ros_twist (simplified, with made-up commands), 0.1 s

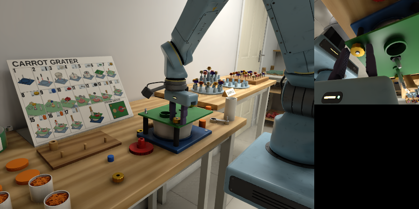R 374 185 107, 0 0 -100, 98 -19 0, 37. Camera -3 691 328, 64 -72 -28, -75 -67 2

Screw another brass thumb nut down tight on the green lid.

twist: {linear: {x: -0.010, y: 0.027, z: -0.001}, angular: {x: 0.00, y: -0.01, z: 2.09}}
gripper: {position: 0.037}
